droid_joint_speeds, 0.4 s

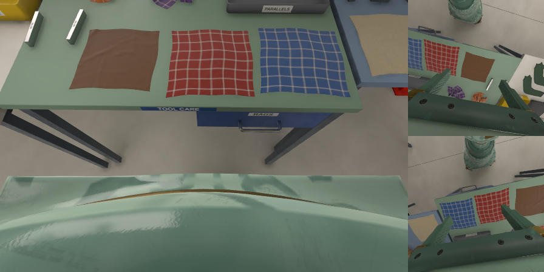R joints 133 33 -94 102 -99 124 -153, 393 -129 1279, 0 0 -100, 0 100 0, 110. L joints 153 48 -115 102 -97 122 -173, 405 257 1311, 10 0 -99, 0 100 0, 110. Torso joints 374. Base. Head 0 69. Camera 110 0 1384, 36 0 -93, 0 -100 0

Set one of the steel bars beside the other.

[0.00, 0.01, 0.00, 0.00, 0.00, 0.00, 0.00, 0.00, 0.00, -0.01, 0.00, 0.00, 0.00, 0.00, 0.00, 0.00, 0.000, 0.125, 0.204, -0.011, 0.00, 0.00]
